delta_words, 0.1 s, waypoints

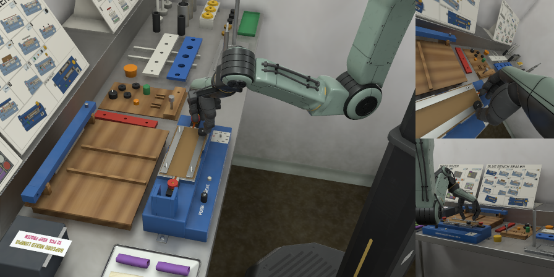R 20 735 935, 0 100 0, -38 0 93, 34, tips 19 29 148, 31 83 150, 8 83 150, -13 49 80. Base. Camera 855, 3 65 76, 100 -4 0

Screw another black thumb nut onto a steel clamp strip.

R left 17 up 4 away 24 ccw 1 open 1t500500500i500499500m500499500r500500500 B500500500
